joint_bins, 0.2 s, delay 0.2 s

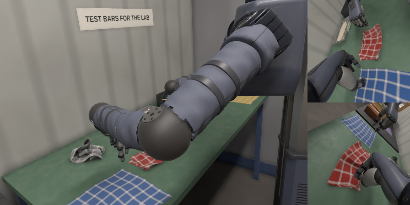R joints 26 44 -55 113 57 -55 -18, 405 -96 66, 0 0 -100, 35 94 0, 0, tips 8 48 121, 19 43 123, 6 43 72, -10 40 64, -22 39 58. L joints 52 50 -69 95 93 -56 -51, 491 171 112, 1 1 -100, -13 99 1, 22, tips 15 -21 124, 15 -72 126, 7 -44 74, -10 -40 66, -21 -39 59. Torso joints 809. Base. Camera 156 809 530, 29 -90 -31, -96 -28 -9

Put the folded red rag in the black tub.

128 129 128 127 130 129 125 60 126 110 128 127 145 129 128 128 130 128 128 130 128 128 130 128 128 128 128 128 128 128 58 128 128 128 128 128 128 128 128 128 128 128 128 128 128 128 128 128 128 128
